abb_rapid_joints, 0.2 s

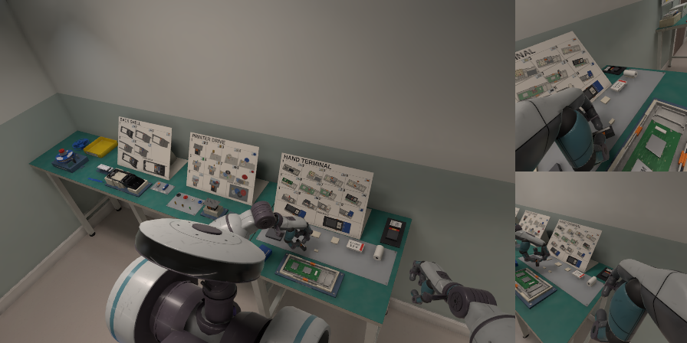R joints 48 97 -46 123 102 -20 7, 554 -377 175, 3 40 -92, 96 26 14, 15, tips 24 33 133, 26 83 136, 9 54 92. L joints 52 36 -38 115 44 -71 25, 650 64 62, -8 -19 -98, -89 46 -2, 1, tips 24 -42 133, 27 -71 136, 9 -56 79. Torso joints 474. Base. Camera -170 -356 1259, 63 44 -64, 47 -87 -13
T_ROB_R: MoveAbsJ [47.9,97.0,-45.7,123.2,101.8,-20.3,7.0], vmax, fine, tool0;
T_ROB_R: g_MoveTo 15.0;
T_ROB_R: Set_thumb [24.1,33.2,133.2];
T_ROB_R: Set_index [26.1,83.2,135.7];
T_ROB_R: Set_middle [8.9,54.0,92.3];
T_ROB_L: MoveAbsJ [52.2,36.4,-38.4,115.4,44.4,-71.3,25.1], vmax, fine, tool0;
T_ROB_L: g_MoveTo 0.5;
T_ROB_L: Set_thumb [24.0,-42.3,133.4];
T_ROB_L: Set_index [27.1,-71.0,135.8];
T_ROB_L: Set_middle [8.7,-55.6,78.9];
Set_torso [473.8];
Set_base [0.0,0.0,0.0];

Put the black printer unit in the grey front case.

T_ROB_R: MoveAbsJ [47.9,97.0,-45.7,123.1,101.9,-20.3,6.9], vmax, fine, tool0;
T_ROB_R: Set_thumb [23.8,33.1,133.1];
T_ROB_R: Set_index [26.1,82.4,135.6];
T_ROB_R: Set_middle [8.9,54.0,92.4];
T_ROB_L: MoveAbsJ [55.5,35.6,-41.5,113.6,54.8,-70.6,12.2], vmax, fine, tool0;
T_ROB_L: g_MoveTo 0.0;
T_ROB_L: Set_thumb [24.9,-47.6,131.0];
T_ROB_L: Set_index [28.1,-65.6,133.1];
T_ROB_L: Set_middle [8.7,-55.6,78.8];
Set_base [-0.1,0.1,0.0];
